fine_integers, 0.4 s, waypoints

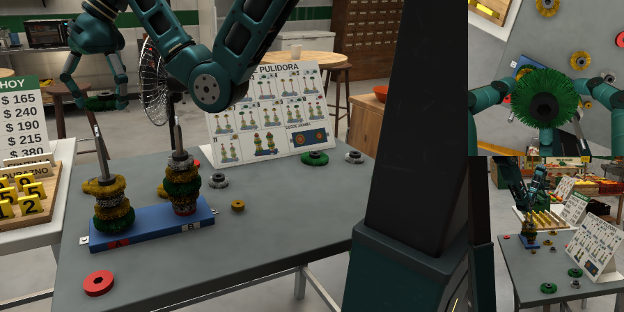R 444 194 276, 0 0 -100, -41 -91 0, 77, tips 0 -49 152, 39 23 152, -39 23 152. Base. Camera -216 447 452, 67 -61 -42, -67 -74 -2
44434,19399,27636,30715,-6589,11,7657,0,-4917,15232,3914,2260,15223,-3931,2270,15213,0,0,0

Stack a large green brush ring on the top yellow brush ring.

39182,23886,27102,30549,-7284,48,6233,0,-3225,14954,1736,1030,14665,-1759,1043,14657,-11,0,1
